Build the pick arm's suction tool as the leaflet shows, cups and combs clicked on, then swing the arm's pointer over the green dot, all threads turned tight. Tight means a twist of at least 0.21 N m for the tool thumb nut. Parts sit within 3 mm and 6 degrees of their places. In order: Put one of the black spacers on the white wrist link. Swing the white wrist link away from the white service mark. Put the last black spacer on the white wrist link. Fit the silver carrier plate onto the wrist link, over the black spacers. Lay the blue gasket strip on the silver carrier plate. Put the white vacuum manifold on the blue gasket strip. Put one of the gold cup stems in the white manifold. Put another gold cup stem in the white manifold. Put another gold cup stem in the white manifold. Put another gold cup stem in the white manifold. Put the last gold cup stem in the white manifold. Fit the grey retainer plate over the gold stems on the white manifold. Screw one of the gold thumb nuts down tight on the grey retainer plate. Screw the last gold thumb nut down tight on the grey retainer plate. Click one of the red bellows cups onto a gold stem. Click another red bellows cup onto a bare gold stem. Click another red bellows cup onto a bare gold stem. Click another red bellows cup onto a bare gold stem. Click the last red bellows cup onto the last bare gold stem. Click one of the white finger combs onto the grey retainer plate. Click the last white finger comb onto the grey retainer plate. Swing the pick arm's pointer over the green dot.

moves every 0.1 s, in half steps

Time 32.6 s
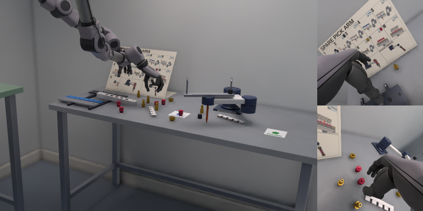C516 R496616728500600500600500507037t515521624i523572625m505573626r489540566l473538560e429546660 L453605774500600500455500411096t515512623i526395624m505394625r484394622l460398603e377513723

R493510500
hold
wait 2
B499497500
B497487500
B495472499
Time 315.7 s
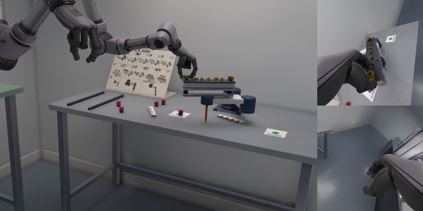C516 R452538498501600500589499454033t515523624i523571625m505571625r489540566l473537559e377545536 L535581657500600499412499453032t515477624i523430625m505429625r489460566l473463559e437549671

L503500499502400501500t500496500i500504500m500505500
L503500499502408501500
L502498501504438500500i500504500m500505500
L500498500503474502500t500500501i500504500m500504500
L497500501502494501500t500501500i500499500m500501500
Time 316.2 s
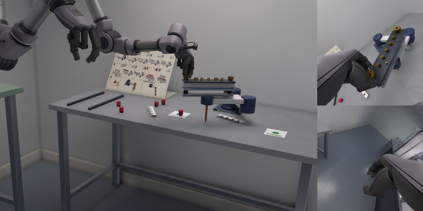C516 R452538498501600500589499454033t515523624i523571625m505571625r489540566l473537559e377545536 L536581657500600500459500409024t515474624i522435625m505435625r489460566l473463559e448545657

L500500500500512500500t500493498i500502499m500503498r500500499l500500499
L498502499499548502500t501484495i500506498m500506497r500500497l500500498
L498502499499582502500t501483495i499507498m500508497l500500497
L497500501500596500500t501485496r500500497
L497500501501602498500t501483496i499508498m500509497r500500497l500500498
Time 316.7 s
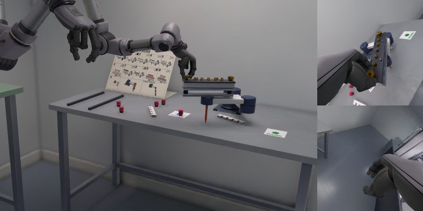C516 R452538498501600500589500454033t515523624i523571625m505571625r489540566l473537559e377544535 L535581657499600500419499441021t516472623i522435625m505435625r489460563l473463556e439549667

L497500501498602499500t501483495l500500498
L497500501498602499500r500500497l500500498
L499500502498600499500l500500498
L499500502498602499500r500499497l500499498
L499500502499602502500
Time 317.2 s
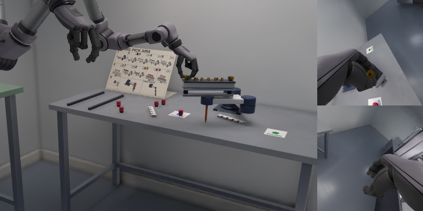C516 R452538498501600500589500454033t515523624i523571625m505571625r489540566l473537559e377544535 L535581657500600501403500523021t516471624i522436625m505435625r489460559l473463554e437546693

L499500502499600502500
L499500502497602501500r500499498l500499499
L498500503497600501500
L500500504499600502500
L501500503499602502500r500499499l500499499
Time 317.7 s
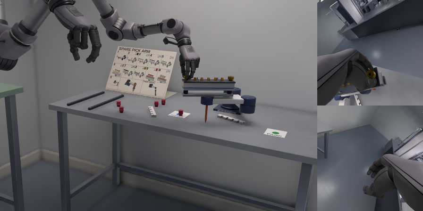C516 R452538498501600500589499454033t515523624i523571625m505571625r489540566l473537559e377544536 L535581658501600501461499592020t515471624i522436625m505435625r488458556l473461552e453535705

L501500503498600503500
L501500503498596503500
L500500500499560502500
L498500499499522502500
hold
